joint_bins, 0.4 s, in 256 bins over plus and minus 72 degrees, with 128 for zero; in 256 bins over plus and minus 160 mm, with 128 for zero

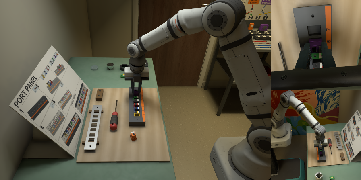R joints 43 32 96 0 52 48, 466 -381 73, -1 0 -100, -100 2 1, 20. Torso joints 461. Base. Camera 529 409 674, -6 -80 -60, -100 5 3

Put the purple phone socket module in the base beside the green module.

128 129 128 128 127 128 0 128 128 128 128
